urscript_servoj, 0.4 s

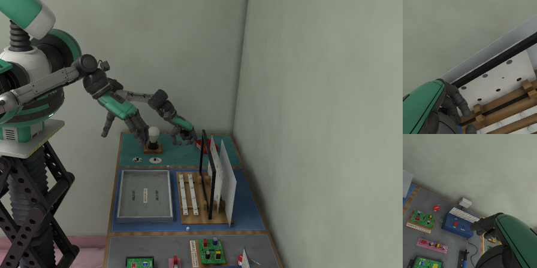R joints 108 72 -86 127 -103 82 -124, 423 -221 472, 0 0 -100, 100 0 0, 96, tips 15 -12 123, 21 106 124, 4 106 125, -13 107 122, -28 104 102. L joints 30 41 -36 108 18 -87 61, 510 238 226, 1 -1 -100, -91 -41 0, 5, tips 17 -31 105, 18 -60 106, 6 -43 73, -10 -40 65, -21 -39 59. Torso joints 420. Base. Camera 779 -1264 1015, -12 89 -43, 98 17 7
servoj([1.8922, 1.2517, -1.5079, 2.2174, -1.8032, 1.4352, -2.1644]) # right
rq_move(0) # right
set_thumb([0.015, -0.012, 0.123]) # right
set_index([0.021, 0.106, 0.124]) # right
set_middle([0.004, 0.106, 0.125]) # right
set_ring([-0.013, 0.107, 0.122]) # right
set_little([-0.028, 0.104, 0.102]) # right
servoj([0.5177, 0.7155, -0.6313, 1.8790, 0.3147, -1.5134, 1.0680]) # left
rq_move(242) # left
set_thumb([0.017, -0.031, 0.105]) # left
set_index([0.018, -0.060, 0.106]) # left
set_middle([0.006, -0.043, 0.073]) # left
set_ring([-0.010, -0.040, 0.065]) # left
set_little([-0.021, -0.039, 0.059]) # left
set_torso([0.420])
set_base([0.000, 0.000, 0.0000])

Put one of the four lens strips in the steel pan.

servoj([1.8921, 1.2496, -1.5086, 2.2166, -1.8047, 1.4361, -2.1631]) # right
servoj([0.3981, 0.6690, -0.7237, 1.7284, 0.1515, -1.2287, 1.0861]) # left
rq_move(228) # left
set_thumb([0.017, -0.029, 0.106]) # left
set_index([0.017, -0.066, 0.107]) # left
set_middle([0.006, -0.043, 0.074]) # left
set_ring([-0.010, -0.040, 0.066]) # left
set_little([-0.020, -0.039, 0.060]) # left
set_base([0.000, 0.000, 0.0003])
